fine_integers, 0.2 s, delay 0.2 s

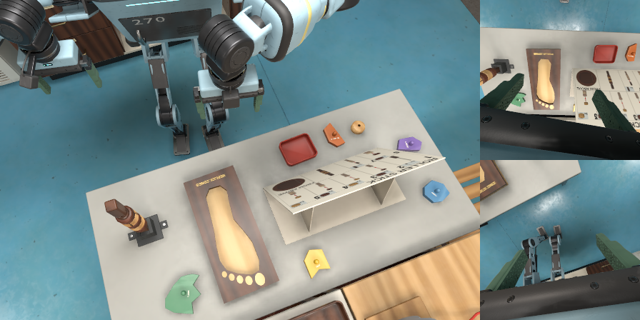R 364 -223 378, 1 0 -100, 0 -100 0, 110. L 501 136 403, 0 0 -100, 0 100 0, 110. Base. Camera 877 101 1052, -36 6 -93, 15 99 0
36390,-22286,37763,31394,0,80,11000,50099,13618,40270,-11,31371,-35,11000,0,0,0

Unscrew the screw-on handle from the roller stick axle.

36859,-22542,37541,31418,-4,0,11000,50572,13353,40074,-9,31418,0,11000,6603,-4080,1411
